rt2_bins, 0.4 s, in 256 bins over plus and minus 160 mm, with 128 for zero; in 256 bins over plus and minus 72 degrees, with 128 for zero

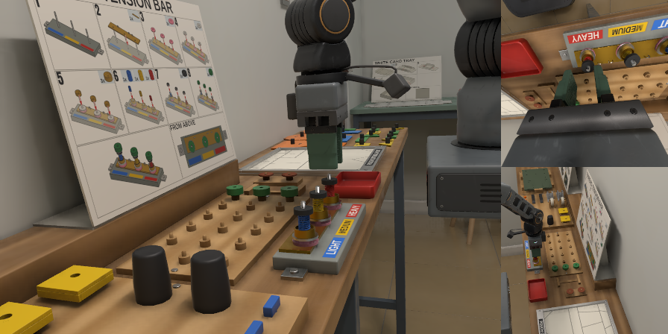R 314 272 82, 0 0 -100, -1 100 0, 31. Camera 182 906 202, 36 -91 -19, -93 -35 -8

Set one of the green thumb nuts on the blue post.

0 169 94 108 128 128 144 158
